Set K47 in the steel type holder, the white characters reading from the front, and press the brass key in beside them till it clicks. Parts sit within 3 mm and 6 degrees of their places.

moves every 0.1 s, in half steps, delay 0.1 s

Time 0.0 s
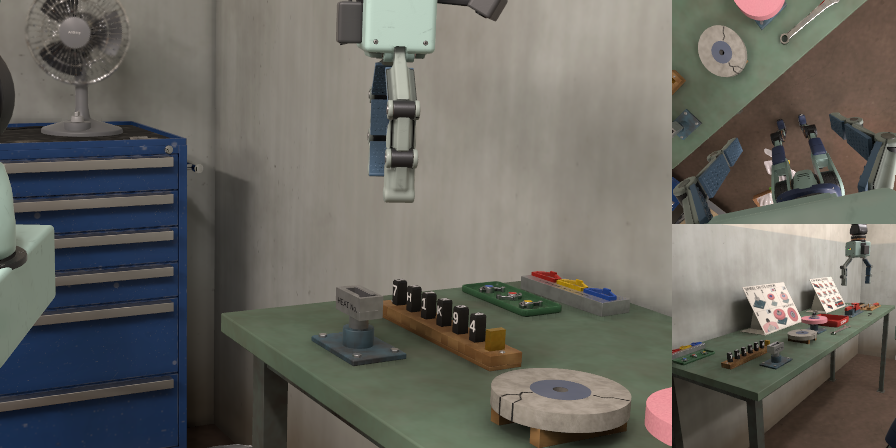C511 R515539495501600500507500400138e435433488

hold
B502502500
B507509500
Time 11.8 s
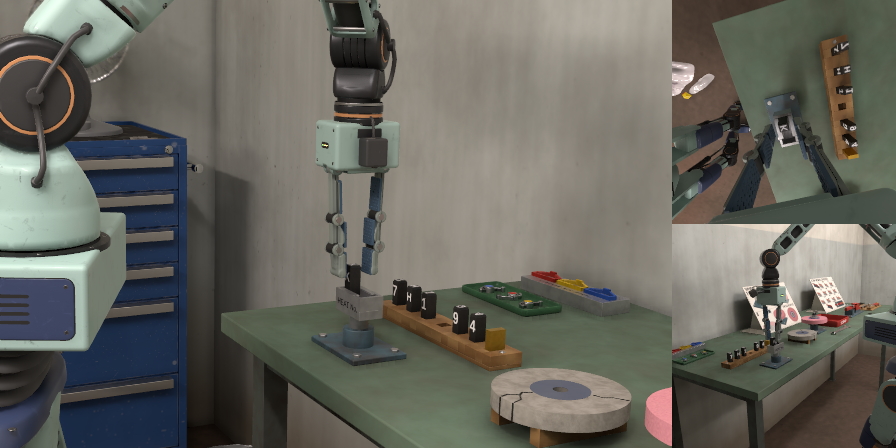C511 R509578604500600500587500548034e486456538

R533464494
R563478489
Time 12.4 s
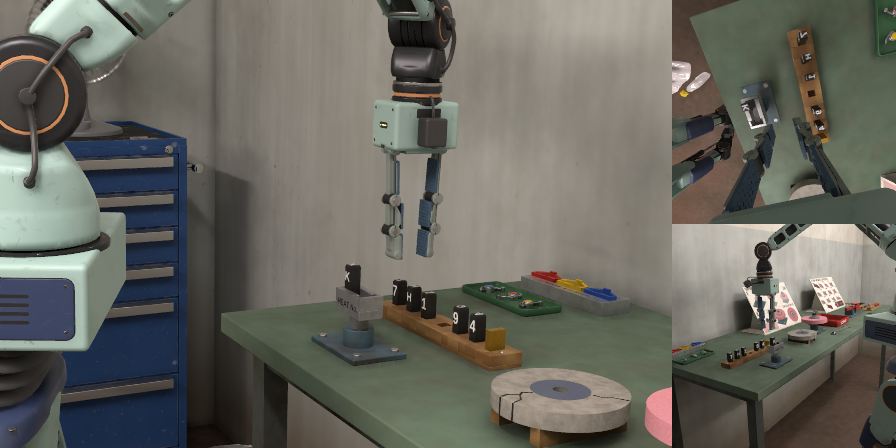C511 R530573601499600500588501548034e492460533

R595542485500500498500
R573550489
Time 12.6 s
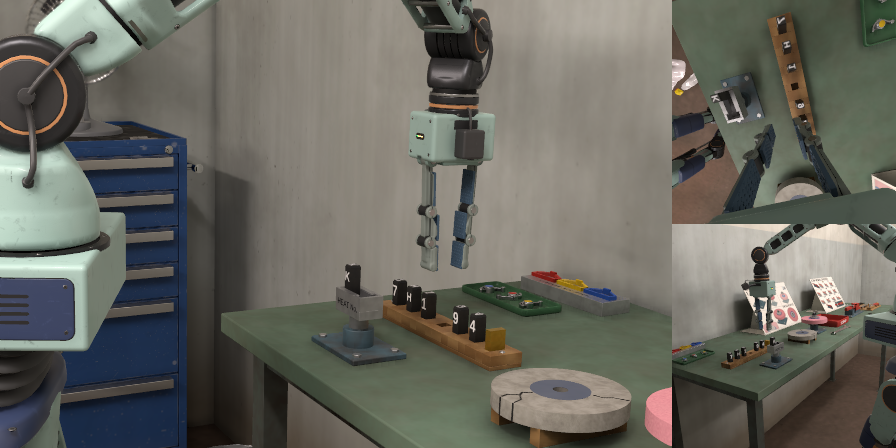C511 R541577599499600500588501548034e497466533

R553554492
R526544498
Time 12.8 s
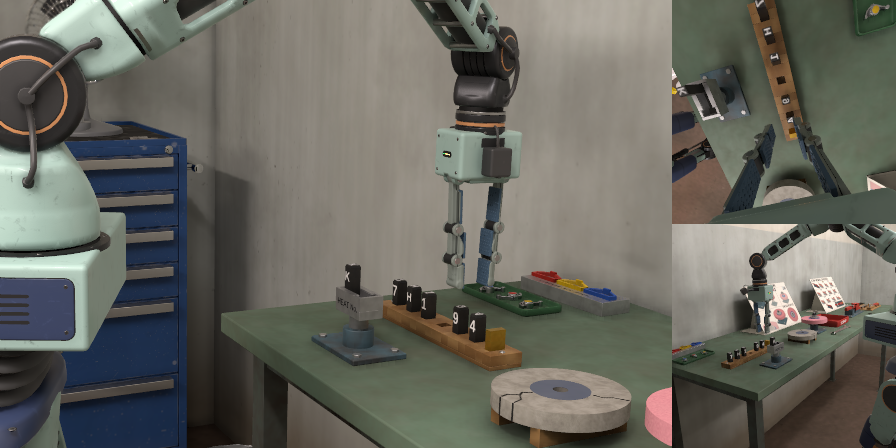C511 R548582598499600500588501548034e501472534

R510532499
R502514500
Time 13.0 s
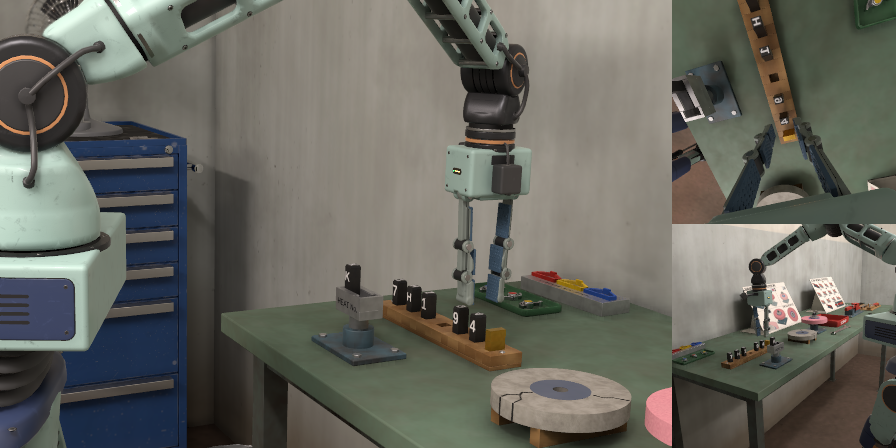C511 R550587598499600500588501548034e504476535

hold
hold
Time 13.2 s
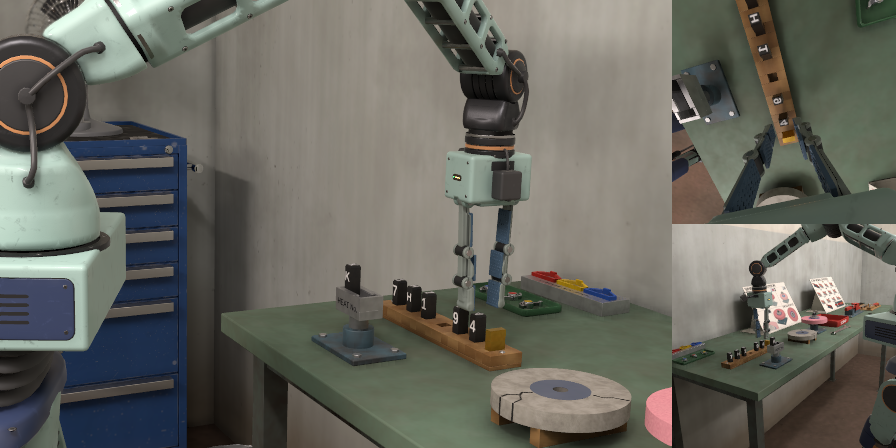C511 R551588598500600500588500548034e504477536

hold
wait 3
R500510500
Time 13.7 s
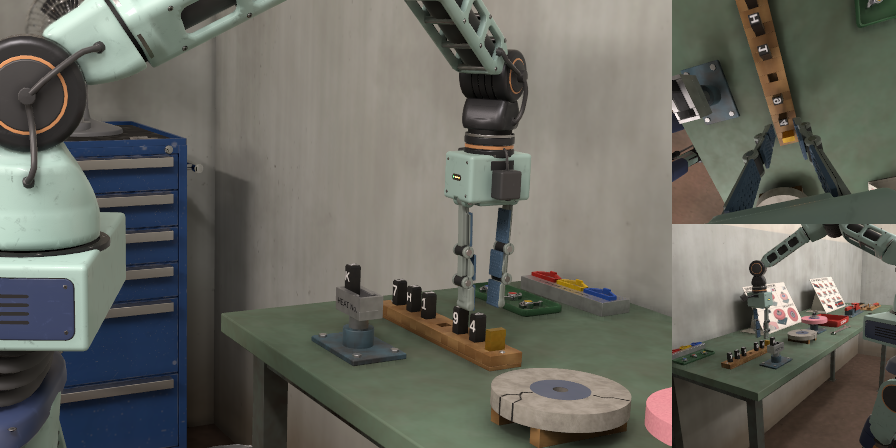C511 R551588598500600500588500548034e504477536

R500520500
R500528502
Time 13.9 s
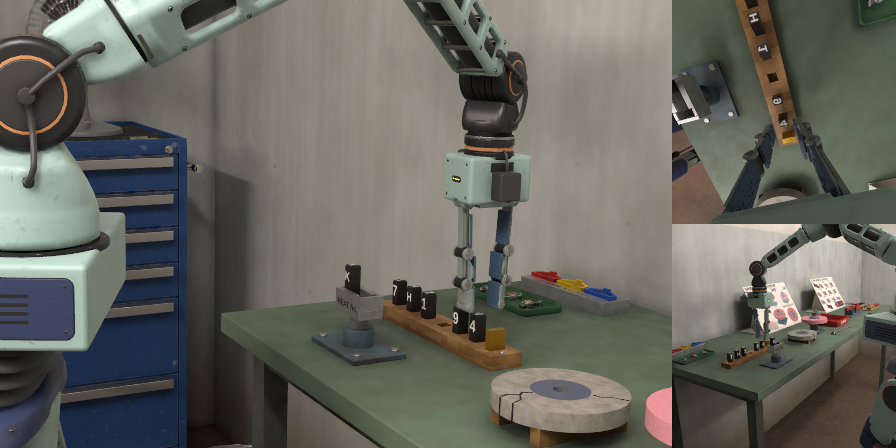C511 R551590598500600500588500548034e504478536

R502526502
R502522500
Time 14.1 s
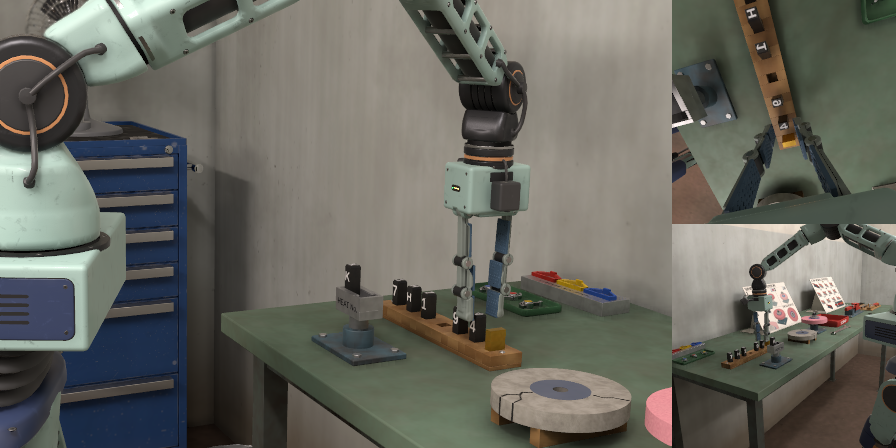C511 R550592598500600500588500548034e505479536

R500516498
hold
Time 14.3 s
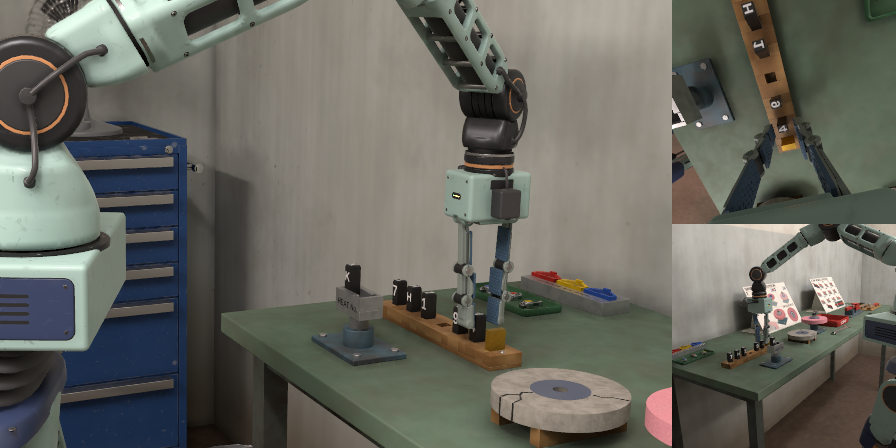C511 R551594598500600500588500547034e505480537

hold
hold
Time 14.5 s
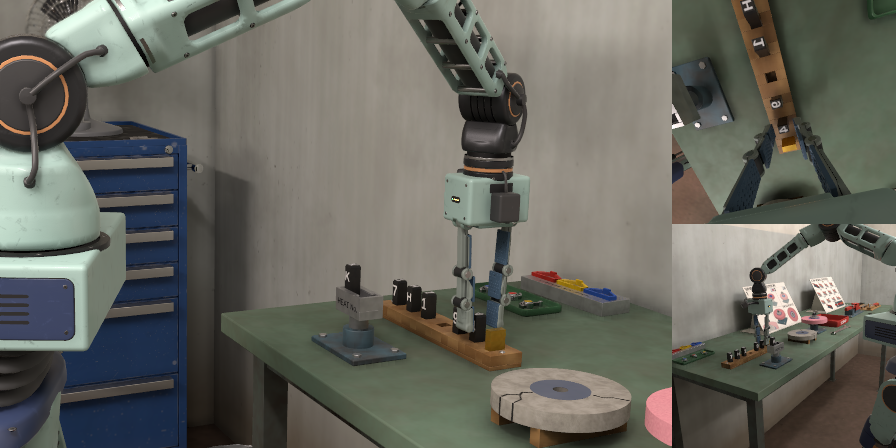C511 R551595598500600500588500547034e506481537

R500500500500500500466
hold
hold
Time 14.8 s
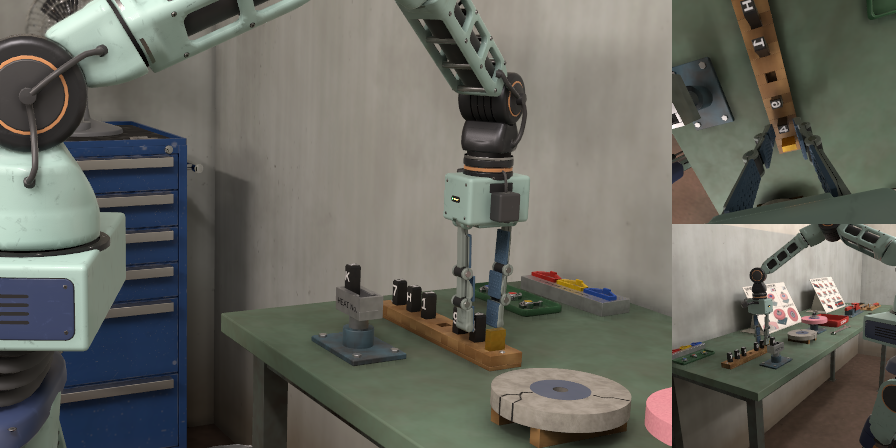C511 R551595598500600500588500547033e505481537

hold
hold
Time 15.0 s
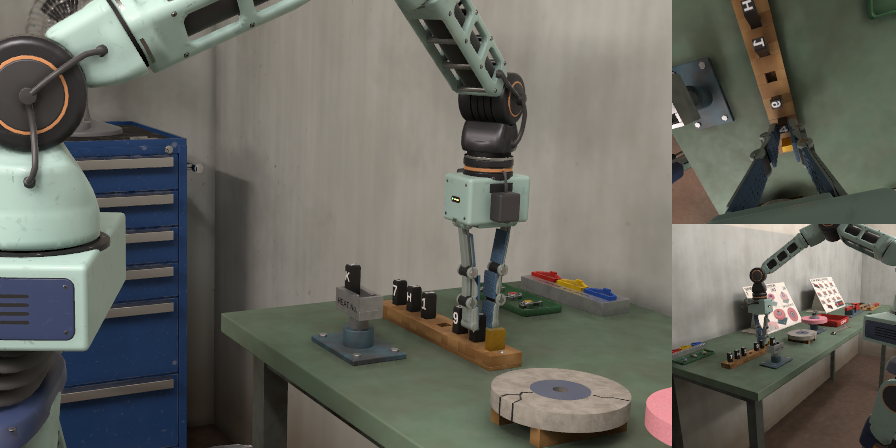C511 R551595598500600500588500547015e505481537

hold
hold
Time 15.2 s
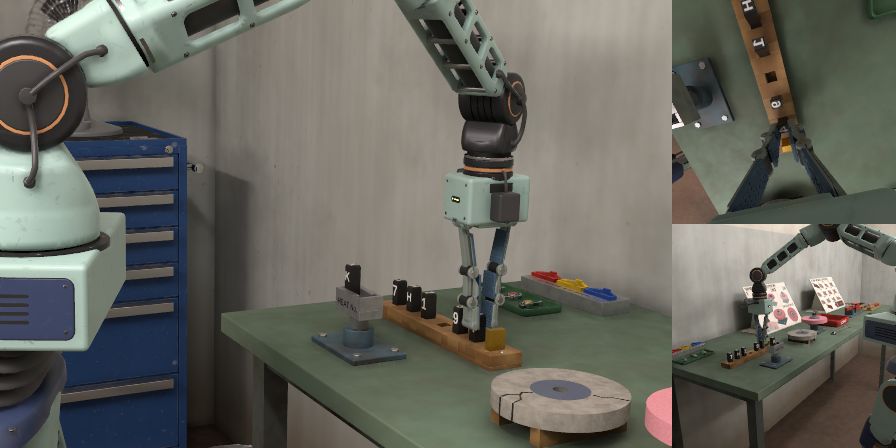C511 R551595598500600500588500548015e506481537

hold
R500482502
R500462502
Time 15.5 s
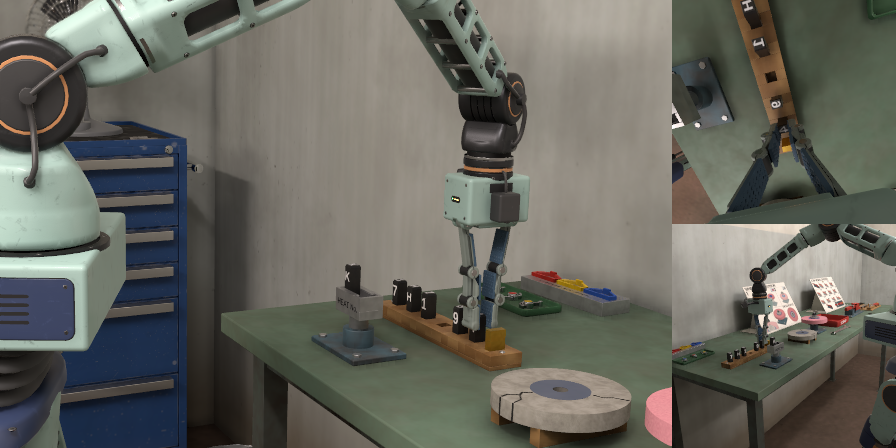C511 R551595598500600500588500548015e506481537

R498434500
R492416499
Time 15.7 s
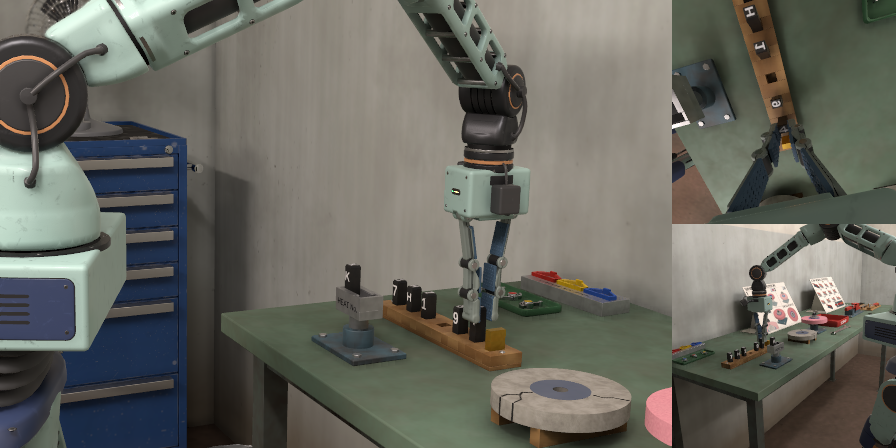C511 R551591598500600500588500548015e505479536

R468412500
R440420501
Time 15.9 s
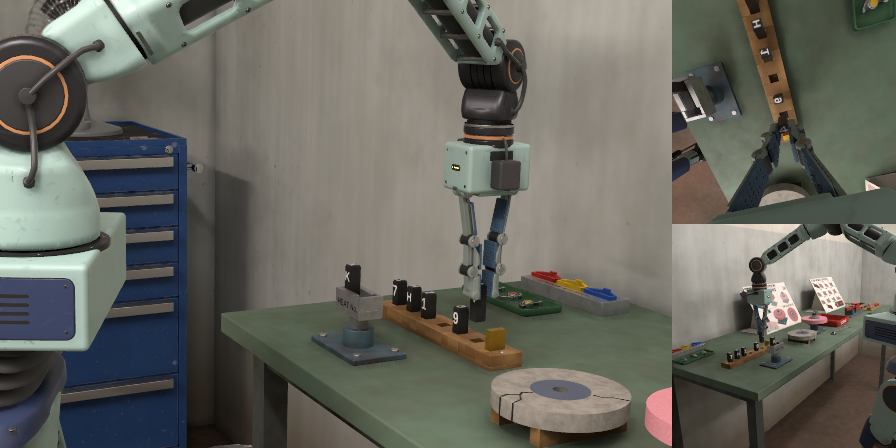C511 R550582598500600500588500547015e502474535

R418432502
R404446503e449438482
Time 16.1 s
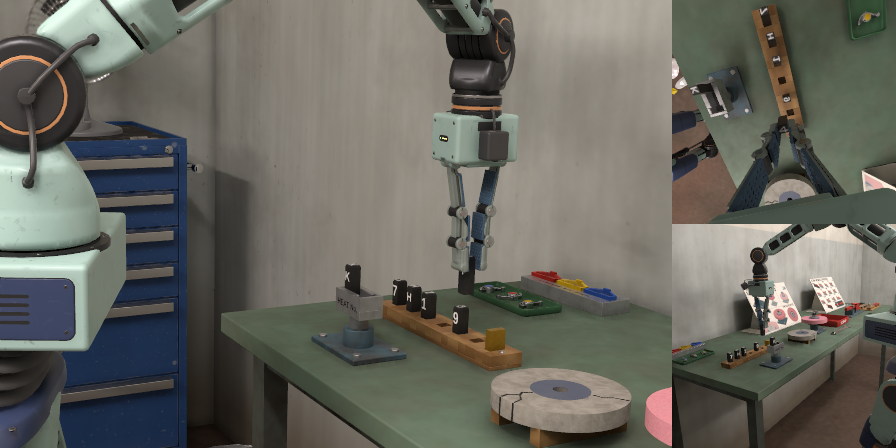C511 R544573598500600500588499547015e498466533

R398464502e451446484
R395476504
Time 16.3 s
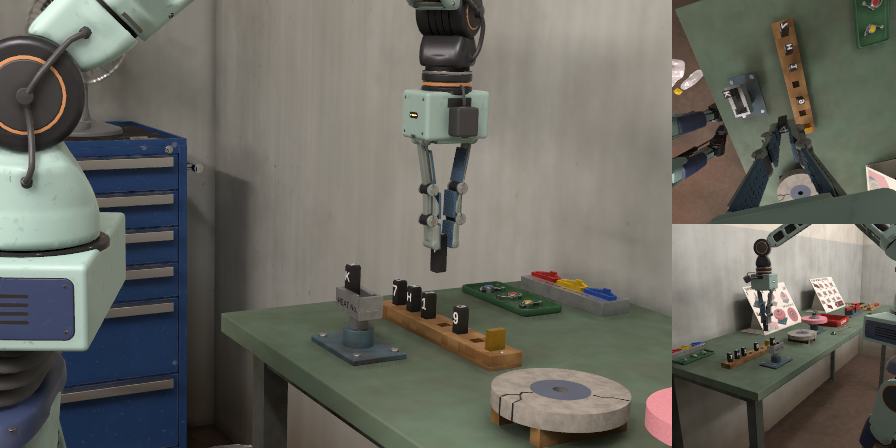C511 R534567598501600500588499548015e492459531

R407494505
R427512505
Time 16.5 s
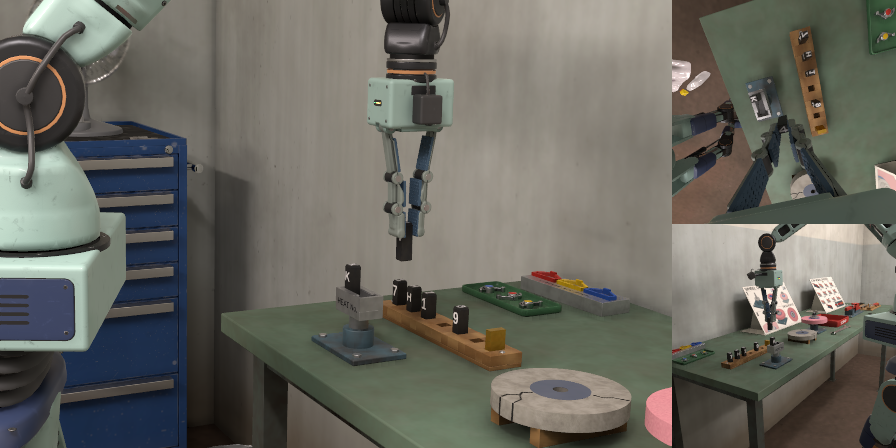C511 R522565599501600500588499548015e486453530

R456532505500498502500
R479546506
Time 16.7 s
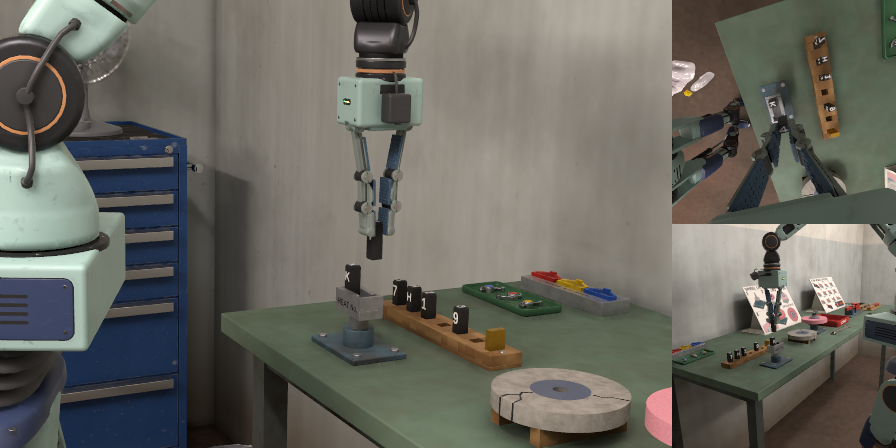C511 R514566599501600500588499548015e483451530

R492546505
R498532504
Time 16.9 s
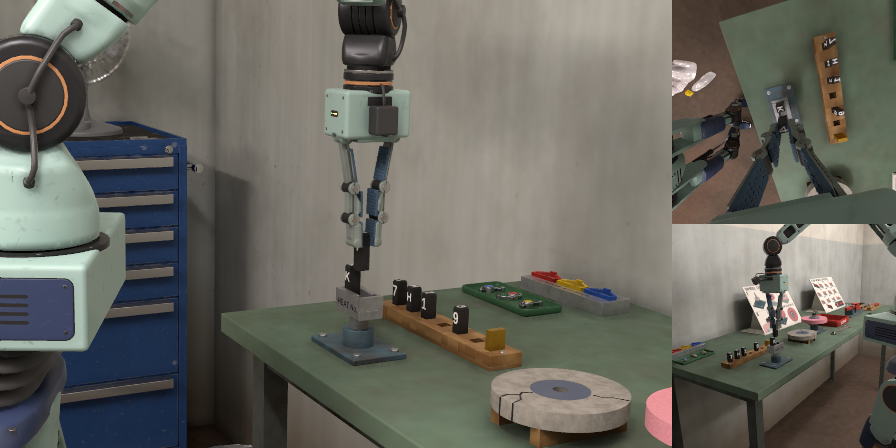C511 R511570600500600500588500548015e484452532

R498516502
hold
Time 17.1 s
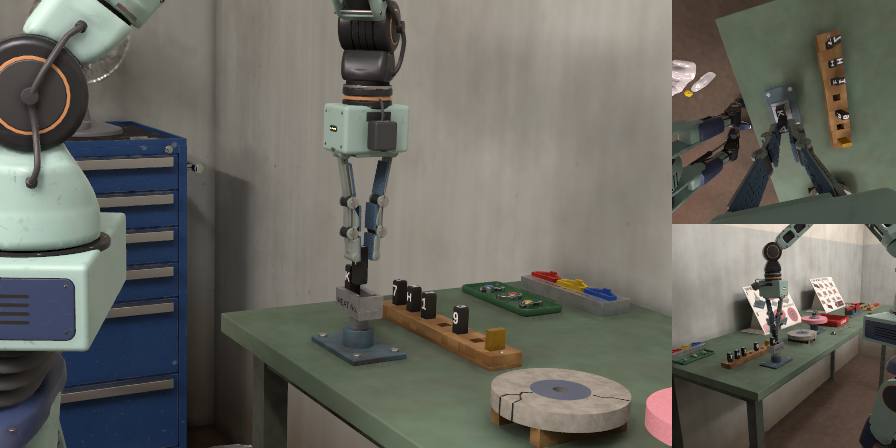C511 R511574600500600500588500548015e485454533

hold
hold
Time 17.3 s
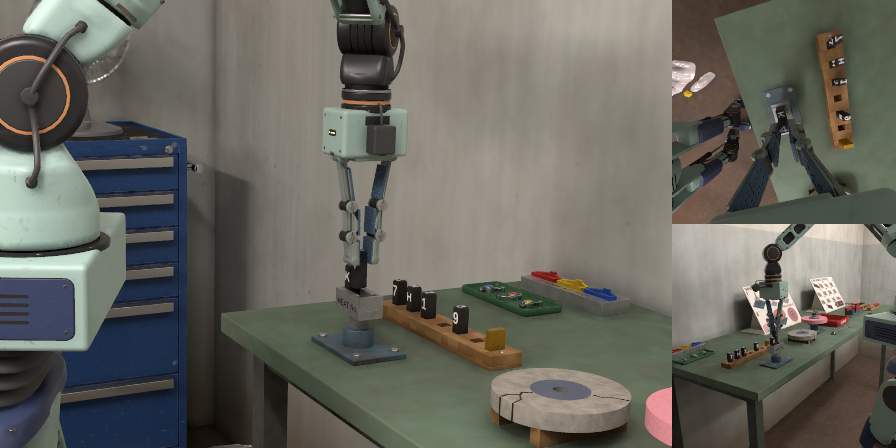C511 R511575600500600500588500548015e485454533

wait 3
R500500502
R500504502
R500508500
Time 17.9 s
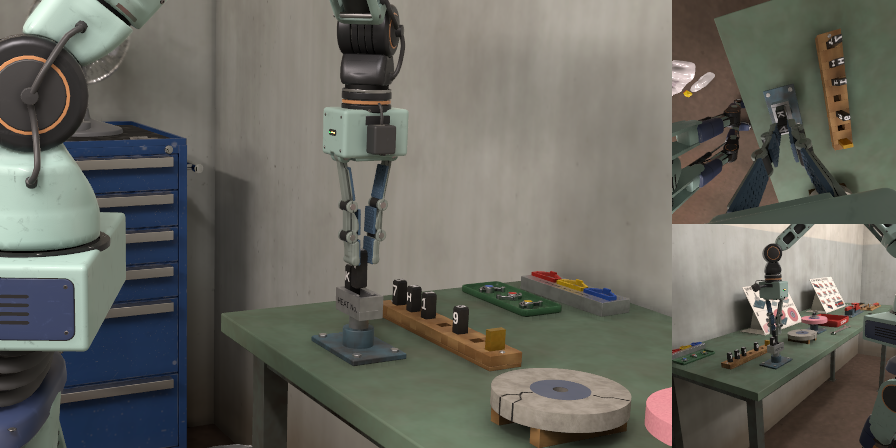C511 R511575600500600500588500548015e485454534

R500510500
R498510500
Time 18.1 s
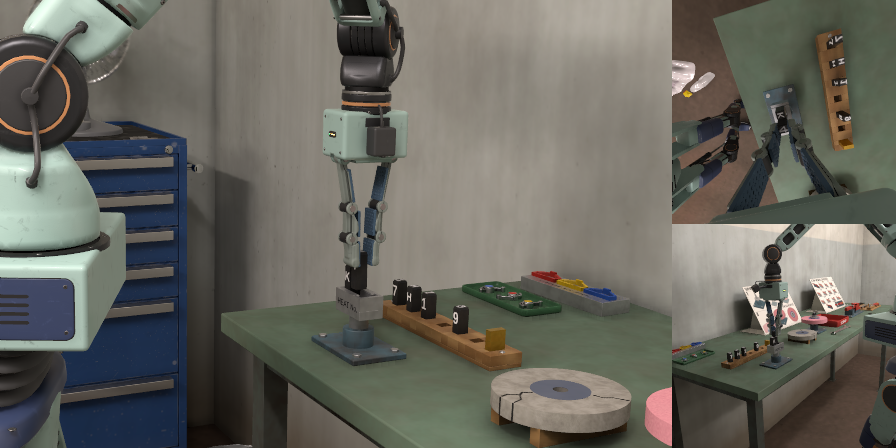C511 R511576600500600500588500548015e485454534

R498510500
R498510502
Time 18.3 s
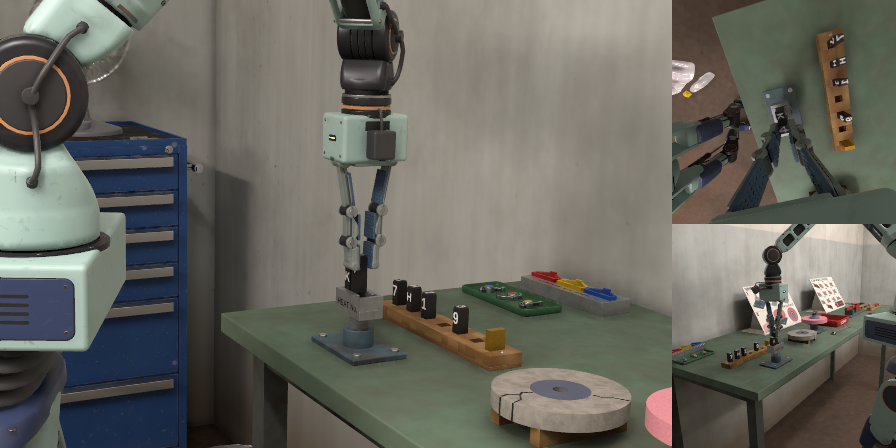C511 R511577600500600500588500548015e486455534

R498510504
R498510504
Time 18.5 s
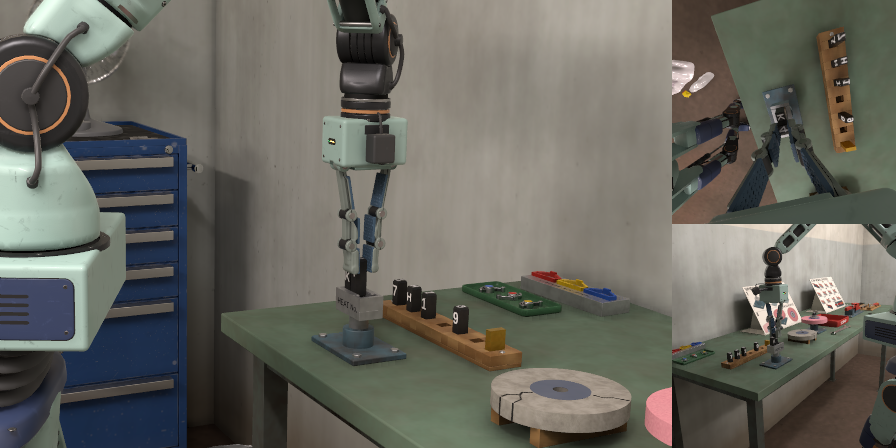C511 R511578600500600500588500548015e486455535

R498510502
R500508500
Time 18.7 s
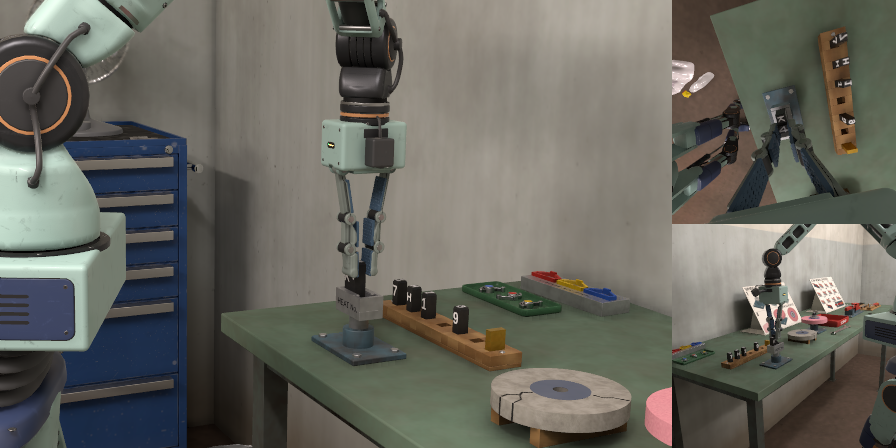C511 R510579601500600500588500548015e487456535

R500506500
R500504500500500500519
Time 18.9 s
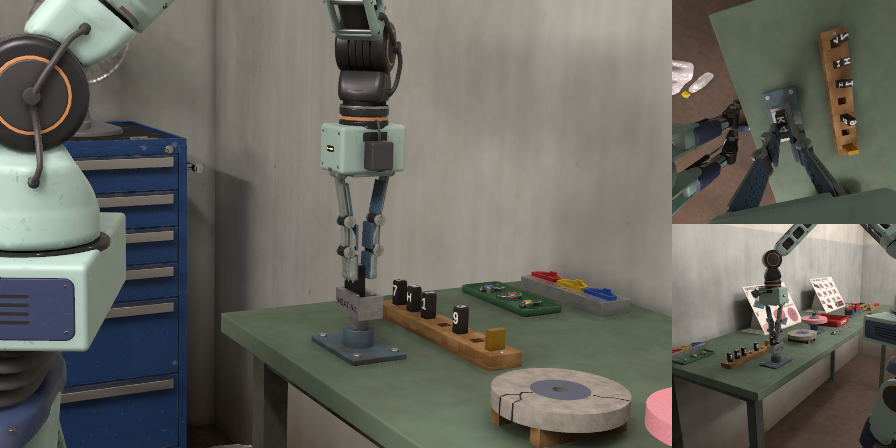C511 R510580601500600500588500548015e487456536

hold
hold
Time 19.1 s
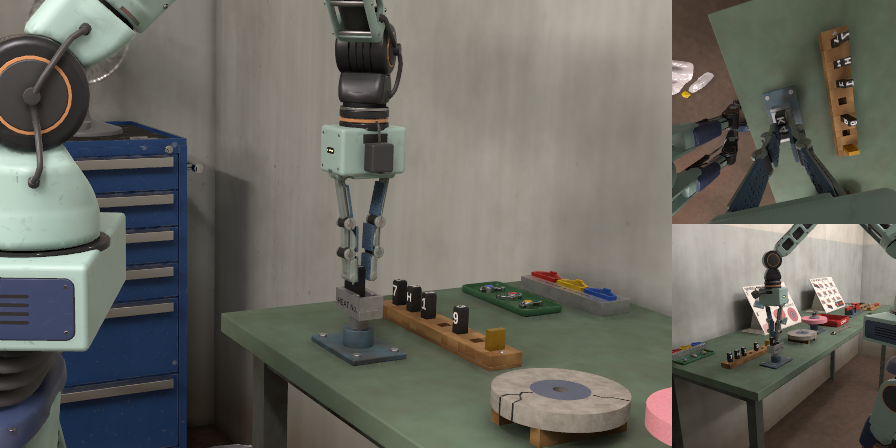C511 R510581601500600500588500548015e487456536

hold
hold
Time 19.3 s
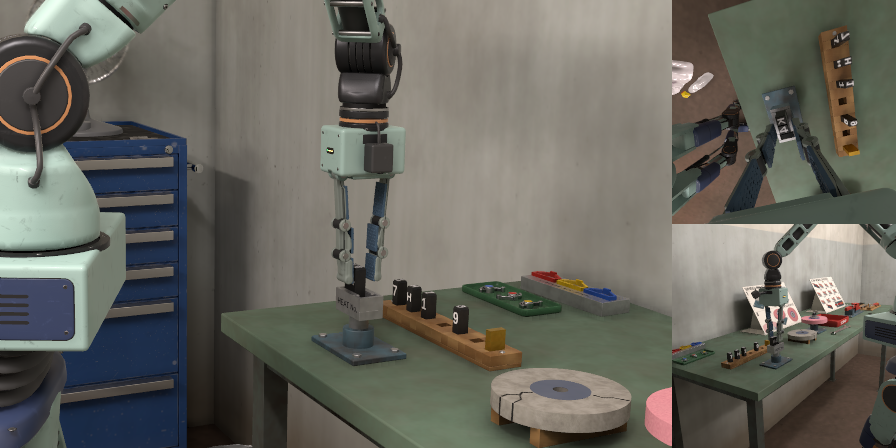C511 R510581601500600500588500548034e487456536

hold
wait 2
R500486500
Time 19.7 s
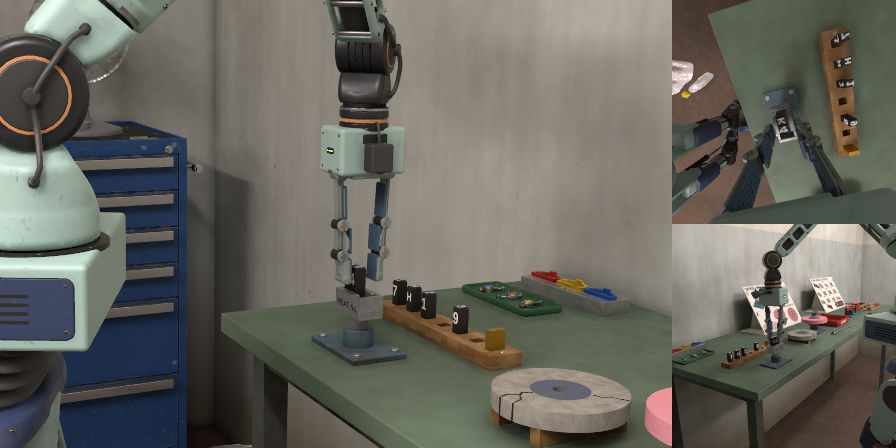C511 R510581601500600500588500548034e487456536

R500472502
R503464508
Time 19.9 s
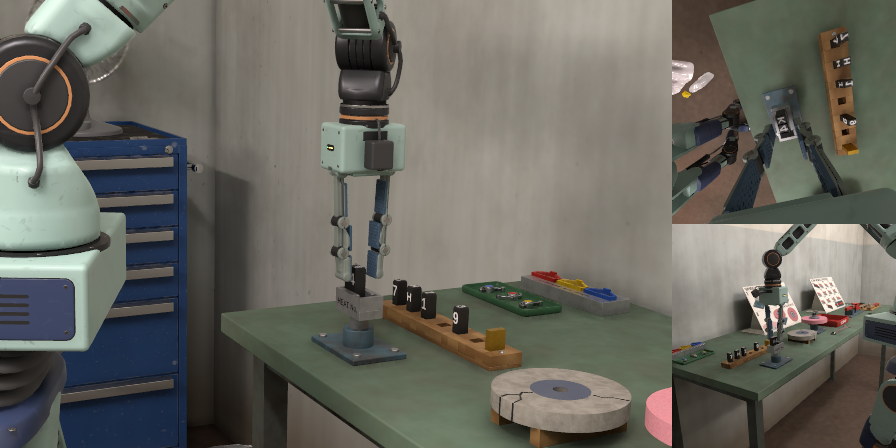C511 R510579601500600500588500548034e487456536

R509464519
R519472544
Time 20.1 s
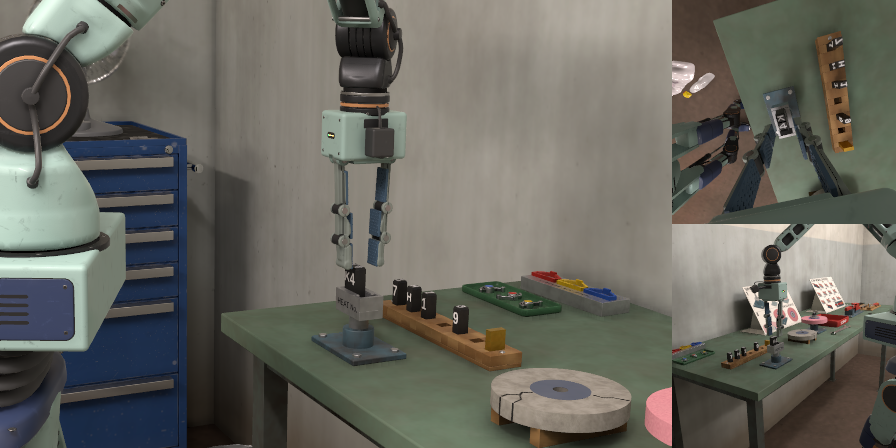C511 R511575602500600500588500548034e485455535

R525486564
R534498581
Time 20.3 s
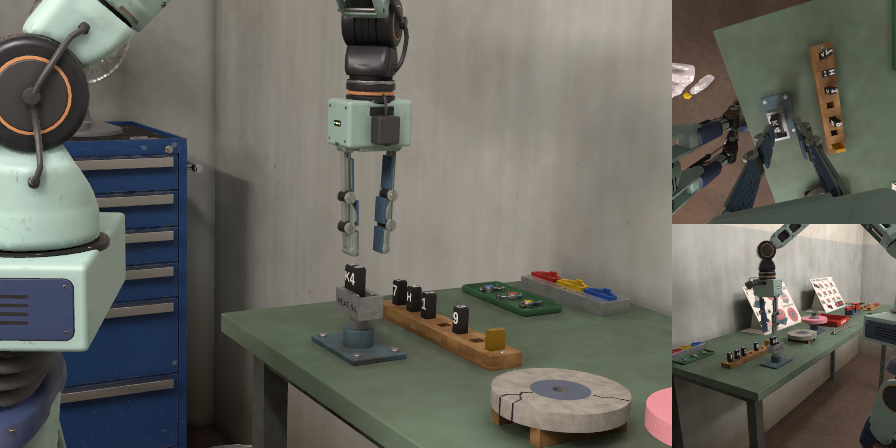C511 R514572610500600500588500548034e487458539

R537506589
R539516593
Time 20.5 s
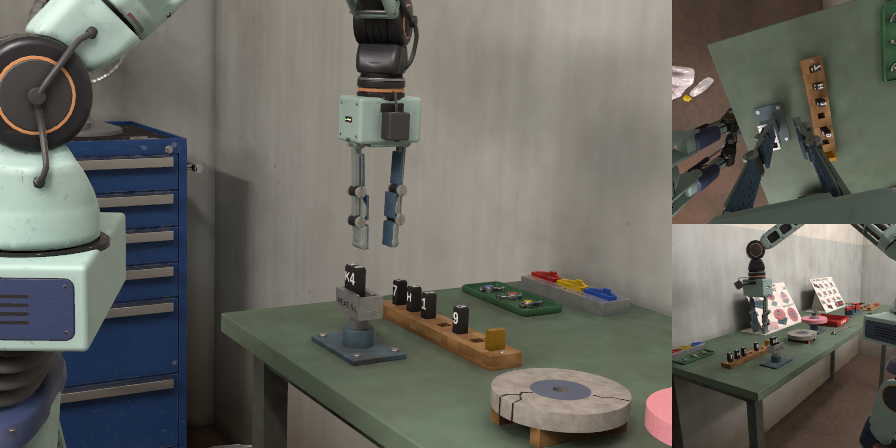C511 R517572616500600500588500548034e488460542

R537526589500502498500
R534536583
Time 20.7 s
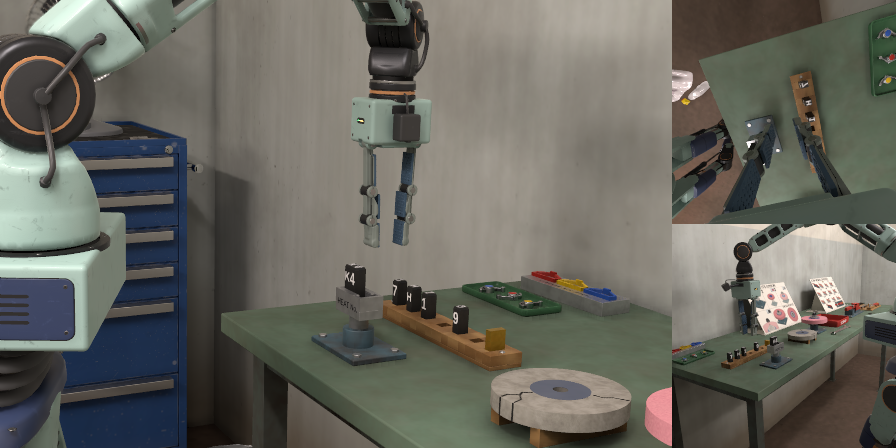C511 R521574626499600500588501548034e491468549

R530542576
R524546556
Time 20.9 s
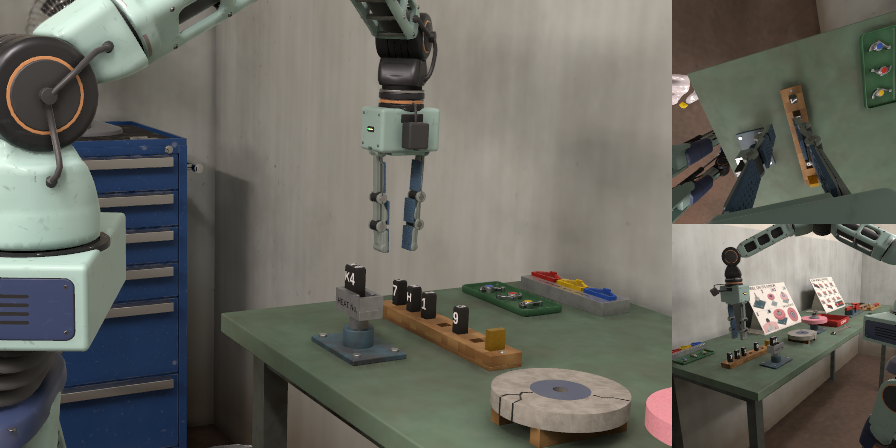C511 R524578635499600499588501547034e492477557

R515546535
R509536519
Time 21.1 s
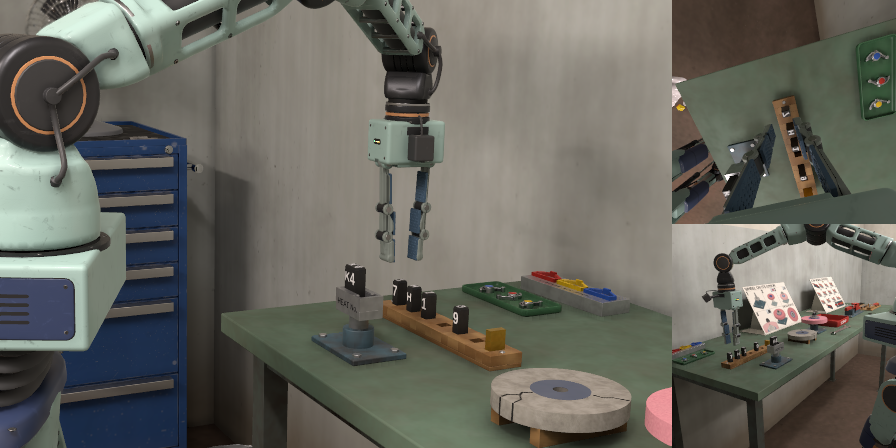C511 R526583640499600499588501547034e493485564

R503524508
R502512502
